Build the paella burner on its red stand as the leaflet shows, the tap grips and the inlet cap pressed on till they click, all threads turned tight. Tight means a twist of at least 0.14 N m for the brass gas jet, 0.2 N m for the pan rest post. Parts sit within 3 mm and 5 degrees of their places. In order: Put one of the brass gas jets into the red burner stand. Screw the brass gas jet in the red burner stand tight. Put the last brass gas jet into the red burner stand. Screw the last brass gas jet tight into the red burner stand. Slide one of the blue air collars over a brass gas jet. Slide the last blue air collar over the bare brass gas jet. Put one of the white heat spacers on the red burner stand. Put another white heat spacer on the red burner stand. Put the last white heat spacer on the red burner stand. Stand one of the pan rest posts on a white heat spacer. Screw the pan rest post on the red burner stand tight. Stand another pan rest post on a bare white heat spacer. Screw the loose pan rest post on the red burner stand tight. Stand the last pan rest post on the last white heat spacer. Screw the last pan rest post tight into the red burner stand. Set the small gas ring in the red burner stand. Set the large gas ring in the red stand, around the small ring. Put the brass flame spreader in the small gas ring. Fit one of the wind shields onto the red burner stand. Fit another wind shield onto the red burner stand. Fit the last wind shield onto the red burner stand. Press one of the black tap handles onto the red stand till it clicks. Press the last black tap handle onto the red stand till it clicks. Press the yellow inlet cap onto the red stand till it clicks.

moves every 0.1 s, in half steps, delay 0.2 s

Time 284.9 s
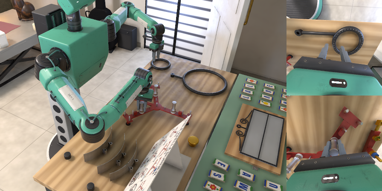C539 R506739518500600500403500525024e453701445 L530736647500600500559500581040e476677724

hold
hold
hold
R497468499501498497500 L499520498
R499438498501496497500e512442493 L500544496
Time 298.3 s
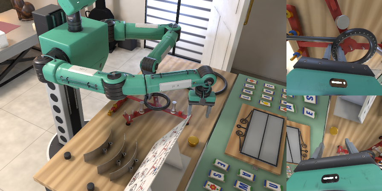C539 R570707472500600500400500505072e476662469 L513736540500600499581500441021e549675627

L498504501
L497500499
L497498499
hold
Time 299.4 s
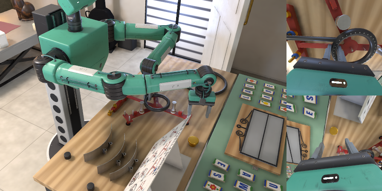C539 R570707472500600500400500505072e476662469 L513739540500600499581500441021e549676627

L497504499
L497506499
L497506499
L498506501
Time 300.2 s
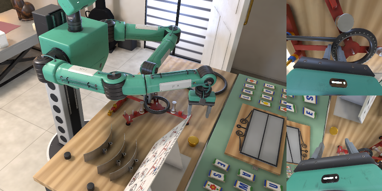C539 R570707472500600500400500505072e476662469 L513742540499600499581500441021e549678626

L498496501
hold
hold
hold
L497498499500500500511
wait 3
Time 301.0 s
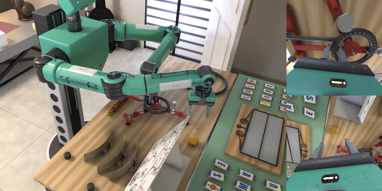C539 R570707472500600500400500505072e477662469 L513742540499600499581500441031e549678627

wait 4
L498500501
hold
hold
L498472501
L500446504
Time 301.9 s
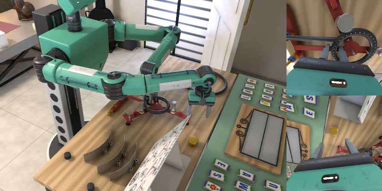C539 R570707472500600500400500505072e477662469 L513743540499600499581500441032e549679627

L512432523499496498500
L526432545502494499540
L541448567500492500540
L551468582500490500540
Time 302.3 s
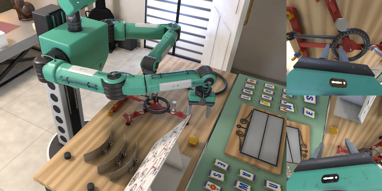C539 R570707472500600500400500505072e477662469 L515733542500600499582499442032e549674630

L554484587500492500540
L556492586502492499528e476498599
L553496585502492499500e471496593
L554498587502490499500
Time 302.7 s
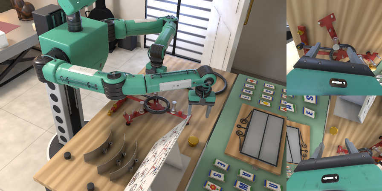C539 R570707472500600500400500505072e477662469 L526725559500600499585499447102e546671651

L554498587502490499500
L556496586502492499500
L555498584500492500500
L555498584500492500500
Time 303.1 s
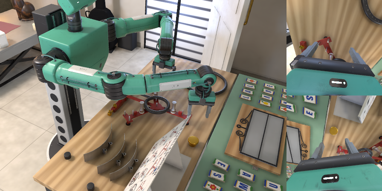C539 R570707472500600500400500505072e477662469 L538725578500600499588499453110e538671672

L553498585502492499500
L553500585502490499500e457498555
L556504586502490499500
L555508584502492499500
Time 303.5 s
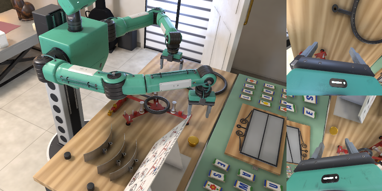C539 R570707472500600500400500505072e477662469 L551725597500600499591500459110e528673689

L547522575502492499500
L537532560502492499500
L521536534
L506534511
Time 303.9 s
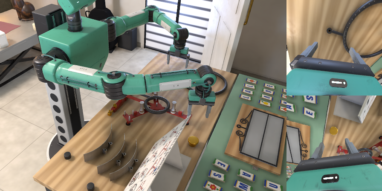C539 R570707472500600500400500505072e477662469 L565729617500600500594500466110e518674700

L498520501
hold
hold
hold
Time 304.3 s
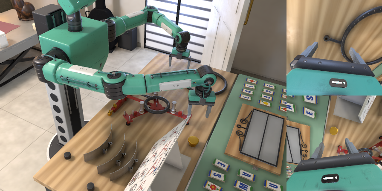C539 R570707472500600500400500505072e477662469 L567735620500600501594500467110e517675701

hold
hold
L498496496
hold
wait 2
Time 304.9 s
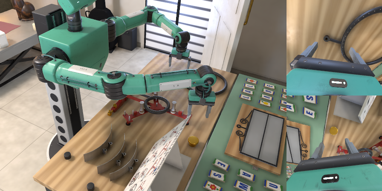C539 R570707472500600500400500505072e477662469 L567735620500600501594500467110e518675700

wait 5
L497520499
L498544501497498499500
L500556500
L500556500500500500500
